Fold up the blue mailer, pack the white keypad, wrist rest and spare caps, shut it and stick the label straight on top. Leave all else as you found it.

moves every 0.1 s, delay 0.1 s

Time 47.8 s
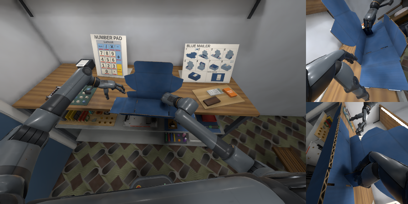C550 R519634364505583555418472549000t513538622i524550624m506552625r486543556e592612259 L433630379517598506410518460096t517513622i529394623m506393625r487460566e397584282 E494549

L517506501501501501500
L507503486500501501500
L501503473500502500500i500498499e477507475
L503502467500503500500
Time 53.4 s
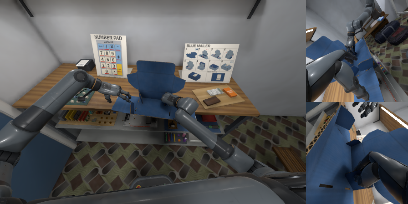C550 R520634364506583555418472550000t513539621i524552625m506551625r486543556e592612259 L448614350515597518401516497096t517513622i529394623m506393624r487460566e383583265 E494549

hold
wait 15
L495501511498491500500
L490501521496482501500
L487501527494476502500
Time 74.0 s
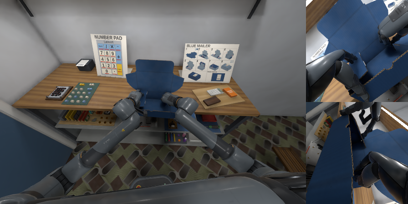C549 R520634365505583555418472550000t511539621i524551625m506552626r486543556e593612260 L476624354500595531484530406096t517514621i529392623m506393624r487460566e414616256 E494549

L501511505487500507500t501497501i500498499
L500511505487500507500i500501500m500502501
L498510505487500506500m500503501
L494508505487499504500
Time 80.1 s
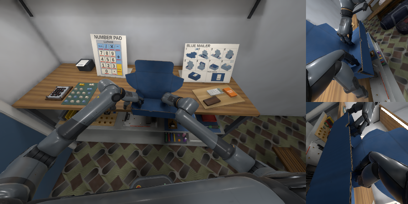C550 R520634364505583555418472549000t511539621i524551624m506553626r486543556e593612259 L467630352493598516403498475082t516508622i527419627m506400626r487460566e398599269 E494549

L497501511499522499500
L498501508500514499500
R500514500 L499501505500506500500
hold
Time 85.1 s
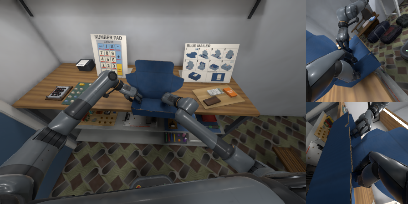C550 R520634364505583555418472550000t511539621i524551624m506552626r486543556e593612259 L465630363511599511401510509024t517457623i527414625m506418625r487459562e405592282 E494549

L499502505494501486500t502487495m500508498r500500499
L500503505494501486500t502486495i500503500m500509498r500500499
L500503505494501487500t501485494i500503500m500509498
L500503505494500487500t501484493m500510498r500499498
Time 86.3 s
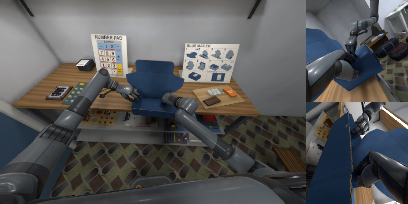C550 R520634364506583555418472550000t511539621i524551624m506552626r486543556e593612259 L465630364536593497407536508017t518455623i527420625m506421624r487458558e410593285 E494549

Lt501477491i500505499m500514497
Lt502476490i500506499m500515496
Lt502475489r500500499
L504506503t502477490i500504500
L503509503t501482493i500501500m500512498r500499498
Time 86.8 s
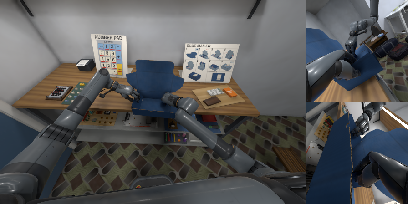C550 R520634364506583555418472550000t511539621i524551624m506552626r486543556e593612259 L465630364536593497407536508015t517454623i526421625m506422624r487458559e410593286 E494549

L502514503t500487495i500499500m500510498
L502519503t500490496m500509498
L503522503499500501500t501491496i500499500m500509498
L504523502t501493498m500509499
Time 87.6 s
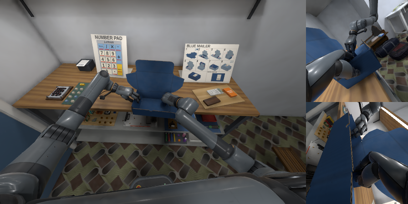C549 R520634365506583555418472550000t511539621i524551624m506553626r486543556e593612260 L464633365538593498408538508018t517451622i527416625m506417625r486458555e411594286 E494549

Lt501496499
L504517501
L503519501t501497499m500511499r500500502
L502521501i500501500m500511499
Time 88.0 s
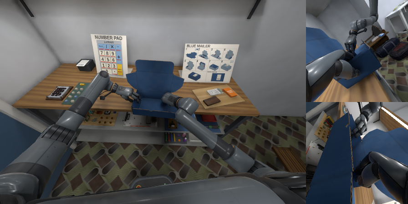C549 R520634365505583555418472550000t511539621i524551624m506553626r486543556e593612260 L464634365538592499408538508019t517452623i527415625m506416625r486458555e411594286 E494549

L501521501
L500519501
hold
hold
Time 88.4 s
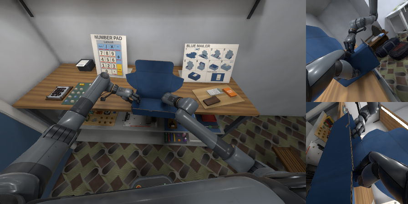C549 R520634365505583555418472550000t511540621i524551624m506553626r486543556e593612260 L464636365538592498408538508020t517451622i527414625m506415625r487458555e411594286 E494549

L501515500
L502511500
L503506500
L505500500499501504500
L506494500
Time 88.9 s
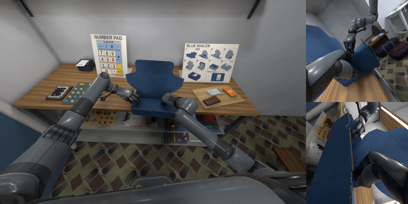C550 R520634364505583555418472550000t511540621i524551624m506553626r486543556e593612259 L464636365537593497408538507020t517452622i527414625m506415625r487459555e411594286 E494549

L507488500
L508485501500501502500
L507489501500501502500
L506492502t501493498m500509498
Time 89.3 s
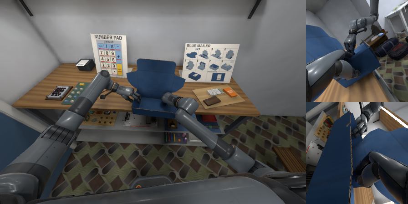C550 R520634364505583555418472550000t511539621i524551624m506552626r486543556e593612259 L465633364535594496407535507021t517454623i527416625m506417626r487459554e410594285 E494549

hold
hold
hold
L503501502
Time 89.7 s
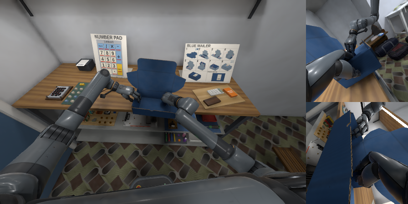C550 R520634364505583555418472550000t511539621i524551625m506552626r486543556e593612259 L465631364535594496406535507021t517454624i527416625m506417626r487459554e410593285 E494549

L502505502
L502508502
L502511502
L503511502r500499503
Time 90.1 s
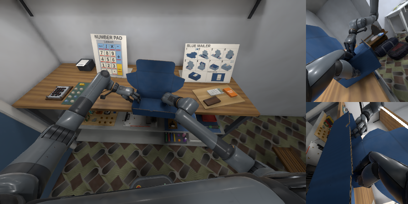C550 R520634364505583555418472550000t511540621i524551624m506552626r486543556e593612259 L465634364535594497407535507020t517453623i527416625m506417626r487459554e411594285 E494549

R501514500 L504509501
hold
Lt500496498
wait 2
L503507502
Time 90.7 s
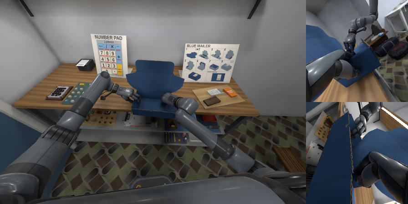C549 R520634364505583555418472550000t511540621i524551624m506553626r486543556e593612259 L464635364536593498407536507019t517452622i527416625m506417625r487459555e411594285 E494549

L501506502
hold
hold
hold
L501509502
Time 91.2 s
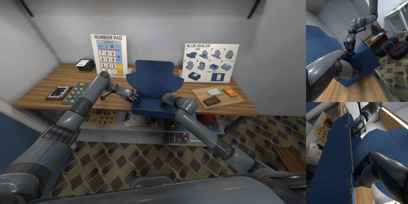C549 R520634364505583555418472550000t511540621i524551624m506553626r486543556e593612259 L464635364536593498407536507019t517451622i527415625m506416625r487459555e411594285 E494549

L500512502
L500516502
L500520502
L500520501
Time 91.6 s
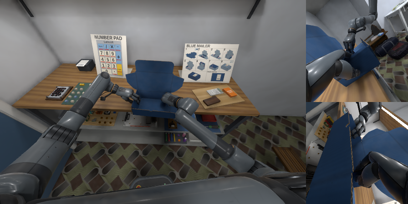C549 R520635365505583555418472550000t510540621i524551624m506553626r486543556e593612260 L464636365536593498407537508019t517450622i527414625m506416625r487459556e411594286 E494549

L500521501
hold
hold
L499523501
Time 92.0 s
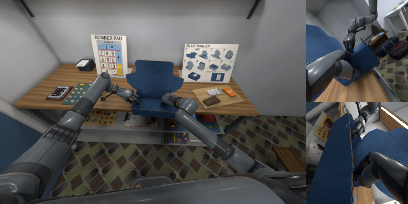C549 R520635365505583555418472550000t510540621i524551624m506553626r486543556e592612260 L464637365537593498407537508020t517450622i527411624m506416625r487459556e412594287 E494549

L498526501
L498527501
hold
hold
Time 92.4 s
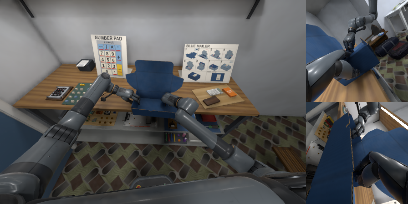C549 R520635365505583555418472550000t510540621i524551624m506553626r486543556e592612260 L463638366537593498407537508020t517450622i528408624m506419625r487459556e412594287 E494549

hold
hold
hold
hold
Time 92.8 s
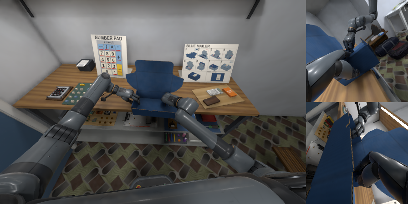C549 R520635365505583555418472550000t510540621i524551624m506553626r486543556e592612260 L463638366537593498407537508019t517450622i528408624m506421624r487459556e412594287 E494549

hold
L499521501
L500516501
L501509501
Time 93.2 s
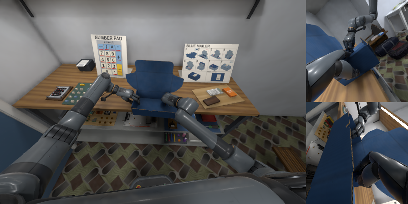C549 R520634365505583555418472550000t510540621i524551624m506553626r486543556e592612260 L463637366536593498407536507019t517450622i528408624m506421624r487459556e412594287 E494549

L503503501
L505497501
L506491501
L507485501t501496499i500502500m500506499
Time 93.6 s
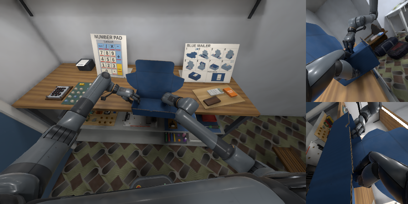C550 R520634364505583555418472550000t510540621i524551624m506552626r486543556e593612259 L464636364535594496407535507018t516452622i527413624m506421625r487459555e412594285 E494549

L507484501i500501500m500506499
L506488501
L506493501t502494498i500502500m500504499
L506496502
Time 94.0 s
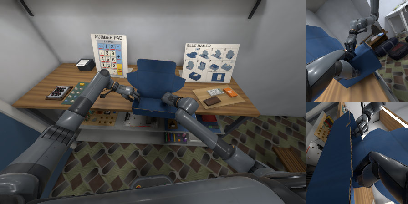C550 R520634364505583555418472550000t511540621i524552625m506552626r486543556e593612259 L465631364535594496406535507018t516453623i527414624m506423625r487459555e411594285 E494549

hold
Lt501493498
hold
Lt501493498
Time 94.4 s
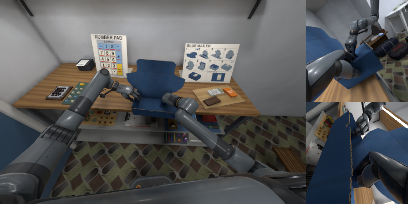C550 R520634364505583555418472550000t511540621i524552625m506552626r486543556e593612259 L465631364535594497407535507018t517454624i527416624m506423624r487459556e411594285 E494549

L501501502500500500500m500502500
hold
hold
Lt501492497
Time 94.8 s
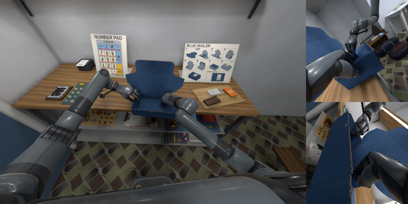C550 R520634364505584555418472550000t511540621i524551624m506553626r486543556e593612259 L465631364535594497407535507018t517455624i527416624m506423625r487458557e410594285 E494549

L501501502500500500500t501491497
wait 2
Lt501492497
Lt501493497
L503500502501500502500t500497499m500501500
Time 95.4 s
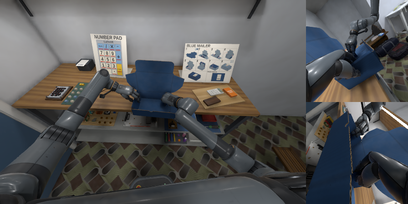C550 R520634364505584555418472550000t511540621i524551624m506553626r486543556e593612259 L465631364535594497407535507018t517454624i527416624m506423625r487458557e410594285 E494549

L506498501502501505500t500500501m500499500
L506498501503501508500t500501500i500499500
L505500501504500509500t500501500i500498500m500498500
L504501501505500509500i500499500
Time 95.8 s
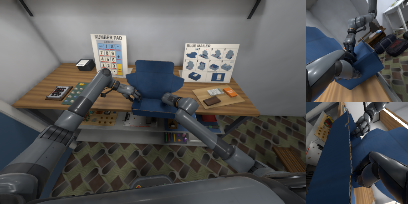C550 R520634364505584555418472550000t511540621i524551624m506553626r486543556e593612259 L466630364527596500404527508023t516458625i527416624m506421625r487458557e410594285 E494549

L502501501505500509500t500498499i500501500
L501501502504499509500t501496499i500503500
L501502502504499509500t501496498i500504500
L502502501504500508500i500505500
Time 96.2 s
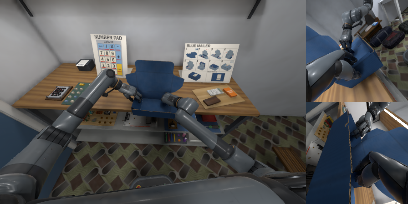C550 R520634364505584555418472550000t511540621i524551624m506553626r486543556e593612259 L466630364514599507401514509023t517459624i527417624m506420625r487458557e408593284 E494549

L501502501504500508500t500496499i500505500m500501500
L501502501504499508500t500495499
L501501501504499507500i500504500m500501500
L501501502502500505500
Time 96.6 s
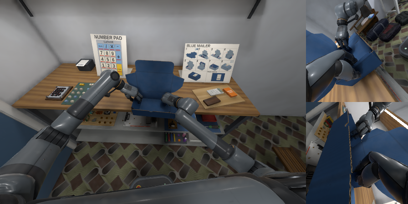C550 R520634364505584555418472550000t511540621i524551624m506553626r486543556e593612259 L466630364502599514400501509020t516458624i527421625m506420625r487458557e406593283 E494549

L500502502501500502500i500504500
Lt501496498
hold
Li500504500m500501500
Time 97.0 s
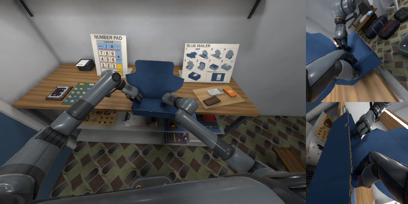C550 R520634364505584555418472550000t511540621i524551624m506553626r486543556e593612259 L466630364500599516400498509019t516457624i526422625m506421625r487458557e406593283 E494549

Lt501496499m500503500
L501502503m500504500
L501503504t501495499
Lm500503500
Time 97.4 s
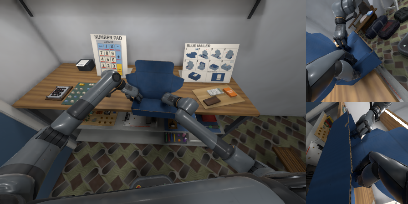C550 R520634364505583555418472550000t511540621i524551624m506553626r486543556e593612259 L466630364500599516400498509018t517457624i526423625m506423625r487458557e406593283 E494549

Li500503499
Lm500503499
Lm500504499
Lt500495498
Lt500493498m500504499r500502509
Lt502483493i499508499m500509497r500502507
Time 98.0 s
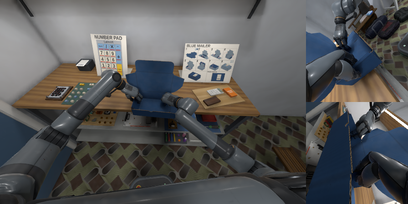C550 R520634364505583555418472550000t511540621i524551624m506553626r486543556e593612259 L466631364500599516400498509017t517457624i526423624m506424625r487458558e406593283 E494549

Lt504473487i499513498m500514495r500500502
Lt504471485i499515498m500516495r500500497
Lr500500497
Lr500500497
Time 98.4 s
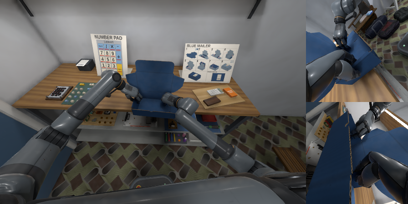C550 R520634364505583555418472550000t511540621i524551625m506553626r486543556e593612259 L466631364499599516400498509010t516453622i526426624m506427624r487459561e406593283 E494549

hold
Li499512497r500499497
hold
hold
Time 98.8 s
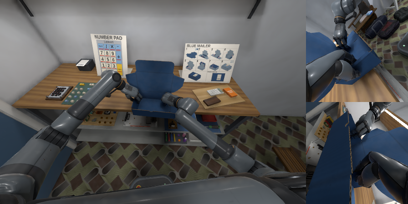C550 R520634364505583555418472550000t511540621i524551624m506553626r486543556e593612259 L466631364499599516400498509010t516453622i526427624m506427624r487459558e406593283 E494549

Lt505474486r500499499
L502501503498500497500
L501500503497500493500
L501501503496501490500
L501501503495501488500
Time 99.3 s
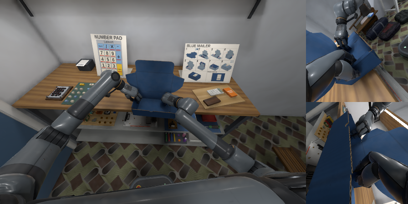C550 R520634364505583555418472550000t511540621i524551624m506553626r486543556e593612259 L465631364504599513400503509010t516453622i526427624m506427624r486458557e406593283 E494549

L500501503494501486500
L499502504493501485500
L499503504493500486500
L499503504493500486500t506472485m500511496r500500498
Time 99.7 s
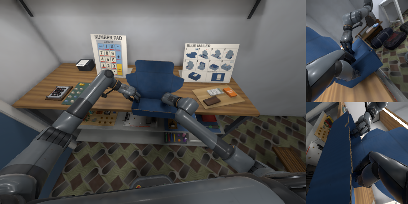C550 R520634364505583555418472550000t511540621i524551624m506553626r486543556e593612259 L465631364523597506403522510009t516455623i526429624m506429624r486457558e408594284 E494549

L499503504493500486500
L500503503493501487500
L502501503t506474487m500513496
L504500503498500501500
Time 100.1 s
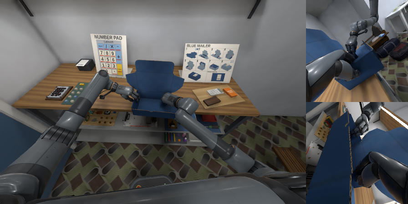C550 R520634364505583555418472550000t511540621i524551625m506553626r486543556e593612259 L465632364541591498409541508008t516452622i526427624m506427624r486457556e411594285 E494549

L505499502499500505500
L506499502500500505500
L505500502500500503500
hold
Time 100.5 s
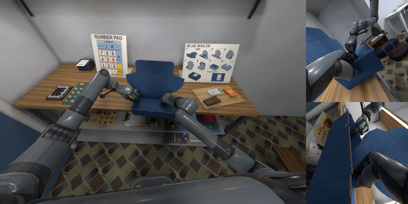C550 R520634364505583555418472550000t511540621i524551625m506553626r486543556e593612259 L465631364536593497407536508008t516452622i526428624m506427625r486457556e411594286 E494549

L505500502
hold
L505501502t505478489i499510498m500511496
R502514500 L504503502t505484493i500507499m500508497
L503506502t504488495i500505499m500506498
L502510502t504491496i500503499m500505498
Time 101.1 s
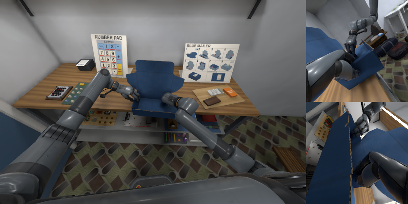C550 R520634364505583555418472550000t511540621i524551624m506553626r486543556e593612259 L465631364535594497407535509009t517453622i526428624m506427624r486457556e411594286 E494549

L501514502t503493497i500503499m500504498
R500514501 L501518502t502495498i500503499m500504499
L501521502t500495498i500502500
L502522501t500496499m500505499
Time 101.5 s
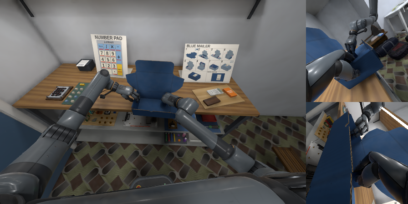C549 R520635365505583555418472550000t510540621i524551624m506553626r486543556e593612260 L464632365537593498407537509010t518452622i526425624m506425624r486457556e412594287 E494549

L503521501497500502500t500497499i500503500m500505499
Lt500498500
hold
Li500504500
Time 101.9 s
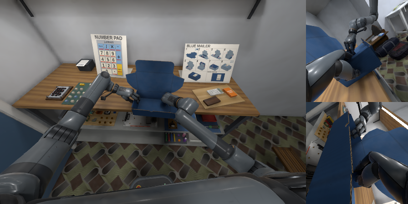C549 R520634365505583555418472550000t510540621i524551624m506553626r486543556e593612259 L464635365537593498408537508012t517452622i526423625m506423625r486458554e412595286 E494549

Lt501498499r500499503
hold
L502515501m500506499r500500503
L501518501
L500522501
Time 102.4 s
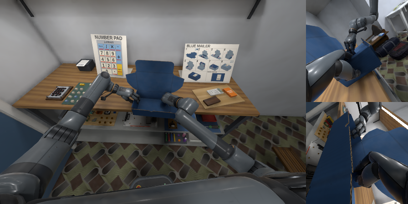C549 R520635365505583555418472550000t510540621i524551624m506553626r486543556e593612260 L464636365538593498408538508013t517452622i526422625m506422625r487459555e412595286 E494549

L499525501
L499525501
hold
hold
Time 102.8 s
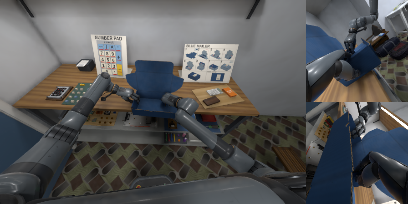C549 R520635365505583555418472550000t510540621i524551624m506553626r486543556e592612260 L464637366538593498408538508015t517452622i527418624m506423625r487459555e413595287 E494549

L500518501
L501513501
L503505501
L504498501499501503500
L506491501500501503500
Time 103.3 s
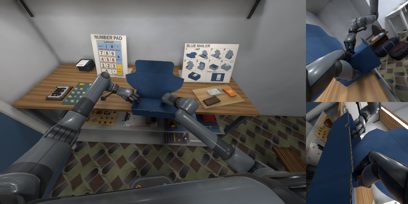C549 R520634364505583555418472550000t510540621i524551624m506553626r486543556e593612259 L464636365537593497407537507014t517452622i527420624m506422625r487459555e412595286 E494549

L507485501i500503500
L506487501t501496499
L505491501
hold
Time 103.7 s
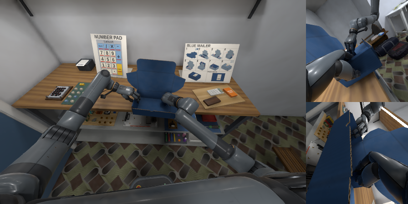C550 R520634364505583555418472550000t511540621i524552625m506552626r486543556e593612259 L465632364534594497406535506014t517454623i526423625m506423625r487459554e411594285 E494549

hold
hold
L504500502
L503505502501502501500
L502509502e501497503
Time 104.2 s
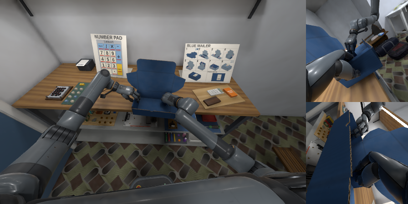C550 R520634364505583555418472550000t511540621i524552625m506552626r486543556e593612259 L465632364535594497406535506013t517453623i526423625m506423625r487459555e412594285 E494549

L503512502
L504511501
L505511501t500497499
hold
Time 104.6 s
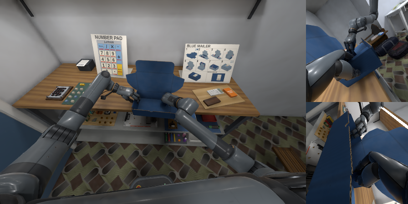C549 R520635364505583555418472550000t511540621i524551625m506553626r486543556e593612259 L465635365535594498407535507012t518452622i526423625m506423625r487459555e412594286 E494549

L505509501t500498499
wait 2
L503507501
L501505502
hold
